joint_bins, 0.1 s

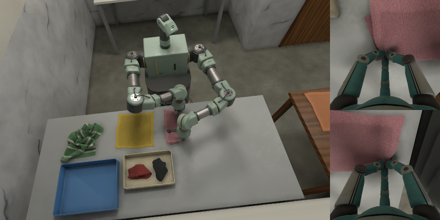R joints 100 2 -102 118 -113 93 117, 322 41 833, 0 -6 -100, -86 50 -3, 4, tips 0 -11 147, 8 5 147, -9 4 147. L joints 90 20 -93 91 -120 100 -110, 515 46 830, 0 -6 -100, -87 -49 3, 4, tips 0 10 147, 9 -4 147, -9 -5 147. Torso joints 260. Base. Camera 955 -42 2029, -48 0 -88, 9 99 -5

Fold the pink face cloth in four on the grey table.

131 125 128 126 130 131 126 58 128 128 128 128 128 128 128 128 128 128 128 129 127 130 128 127 61 128 128 128 128 128 128 128 128 128 128 128 128 128
